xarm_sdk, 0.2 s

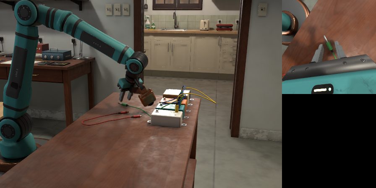R 545 318 42, -47 17 -87, 34 94 0, 37. Camera 1442 -791 452, -56 78 -26, 81 59 0
arm.set_servo_cartesian([545.1, 317.7, 42.4, 180.0, -30.0, 160.1])
arm.set_gripper_position(288)

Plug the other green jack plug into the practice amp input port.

arm.set_servo_cartesian([545.6, 317.6, 41.0, 180.0, -30.0, 160.5])
